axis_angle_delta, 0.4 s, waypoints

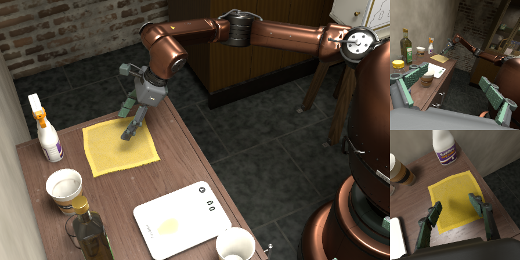R 782 -408 888, 52 -13 -84, -24 -97 0, 81. L 514 242 1062, 19 -97 -14, -98 -19 -1, 138. Camera 977 507 1886, -27 -60 -75, -90 43 -1

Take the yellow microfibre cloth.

right position: 2.3 -0.3 -6.8; rotation: -0.03 -0.99 0.14 0.1
left position: 0.0 0.0 0.0
